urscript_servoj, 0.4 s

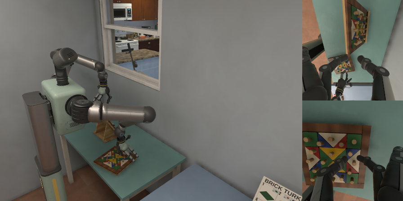R joints 83 28 -126 120 -51 -33 -123, 376 -104 67, 17 9 -98, 45 -89 -1, 22, tips 0 -21 145, 23 98 133, 0 18 147, -23 96 135. L joints 131 53 -124 129 -75 19 -18, 419 263 344, 0 -1 -100, 100 0 0, 23, tips 0 22 145, 23 -103 129, 0 -19 146, -23 -101 131. Torso joints 817. Base. Camera -247 -1268 1091, 54 73 -41, 80 -59 1
servoj([1.4565, 0.4881, -2.1936, 2.0997, -0.8877, -0.5758, -2.1404]) # right
rq_move(211) # right
set_thumb([0.000, -0.021, 0.145]) # right
set_index([0.023, 0.098, 0.133]) # right
set_middle([0.000, 0.018, 0.147]) # right
set_ring([-0.023, 0.096, 0.135]) # right
servoj([2.2830, 0.9198, -2.1594, 2.2497, -1.3120, 0.3238, -0.3186]) # left
rq_move(208) # left
set_thumb([0.000, 0.022, 0.145]) # left
set_index([0.023, -0.103, 0.129]) # left
set_middle([0.000, -0.019, 0.146]) # left
set_ring([-0.023, -0.101, 0.131]) # left
set_torso([0.817])
set_base([0.000, 0.000, 0.0000])

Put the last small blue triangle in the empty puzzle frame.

servoj([1.6673, 0.7309, -2.1853, 2.3014, -1.0511, -0.3760, -2.1453]) # right
rq_move(207) # right
set_index([0.023, 0.102, 0.131]) # right
set_middle([0.000, 0.020, 0.147]) # right
set_ring([-0.023, 0.102, 0.129]) # right
rq_move(207) # left
set_thumb([0.000, 0.021, 0.145]) # left
set_index([0.023, -0.103, 0.128]) # left
set_ring([-0.023, -0.103, 0.130]) # left
set_base([0.000, 0.000, -0.0003])
